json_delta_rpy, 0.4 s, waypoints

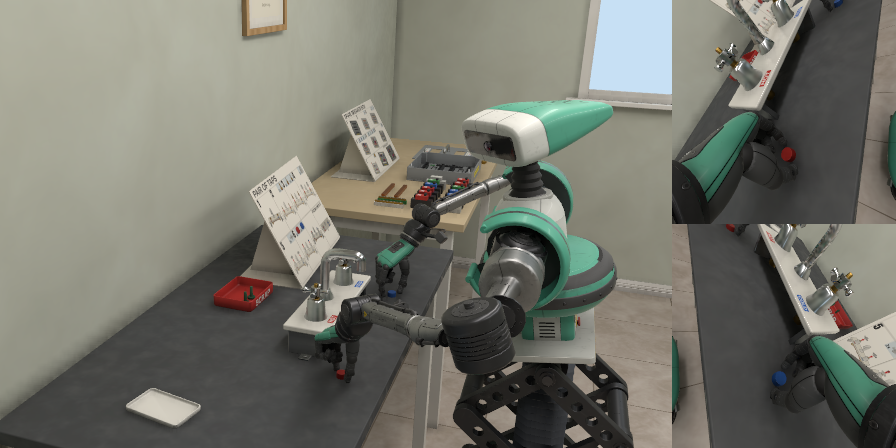R 388 -217 15, 0 0 -100, 71 71 0, 20, tips 15 22 124, 15 71 126, 6 44 74, -10 41 66, -22 39 60. L 388 222 15, 0 0 -100, -71 71 0, 20, tips 16 -23 124, 15 -72 125, 7 -44 74, -10 -40 66, -21 -39 60. Base. Camera -2 1510 812, 29 -90 -33, -95 -31 2

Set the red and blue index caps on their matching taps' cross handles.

{"right": {"position": {"x": -0.6, "y": -0.3, "z": -1.4}, "rotation": {"roll": 0.0, "pitch": 0.0, "yaw": -0.1}, "grip": 0.18, "thumb": {"thumb_x": -0.2, "thumb_y": 3.5, "thumb_z": -0.1}, "index": {"index_x": -0.1, "index_y": -3.5, "index_z": 0.0}, "middle": {"middle_x": -0.1, "middle_y": -0.2, "middle_z": -0.2}, "ring": {"ring_x": 0.0, "ring_y": 0.0, "ring_z": 0.1}, "little": {"little_x": 0.2, "little_y": -0.1, "little_z": 0.0}}, "left": {"position": {"x": -0.5, "y": 0.3, "z": -1.4}, "rotation": {"roll": 0.1, "pitch": 0.0, "yaw": 0.0}, "grip": 0.19, "thumb": {"thumb_x": -1.0, "thumb_y": -2.0, "thumb_z": 0.0}, "index": {"index_x": -0.1, "index_y": 2.7, "index_z": 0.0}, "middle": {"middle_x": 0.0, "middle_y": -0.2, "middle_z": 0.1}, "ring": {"ring_x": -0.1, "ring_y": -0.1, "ring_z": 0.1}, "little": {"little_x": 0.2, "little_y": -0.4, "little_z": -0.3}}}
